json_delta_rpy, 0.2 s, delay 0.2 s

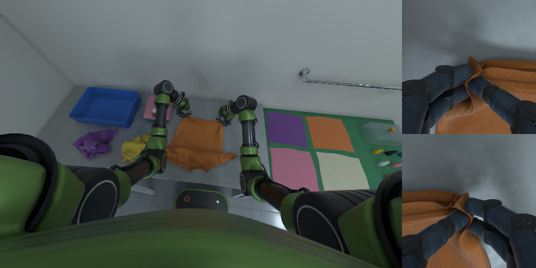R 567 -92 64, 9 1 -100, -19 -98 -3, 0, tips 0 -9 146, 12 4 147, -12 4 147. L 601 155 65, 9 -3 -100, -9 -100 2, 0, tips 0 8 145, 12 -5 147, -12 -5 147. Base. Head 5 62. Camera 98 6 784, 46 4 -88, 9 -100 0

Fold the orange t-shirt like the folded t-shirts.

{"right": {"position": {"x": -9.5, "y": 0.2, "z": 24.2}, "rotation": {"roll": 0.5, "pitch": -2.9, "yaw": -1.3}}, "left": {"position": {"x": -12.7, "y": 0.6, "z": 23.9}, "rotation": {"roll": -1.2, "pitch": -2.5, "yaw": 3.2}}}
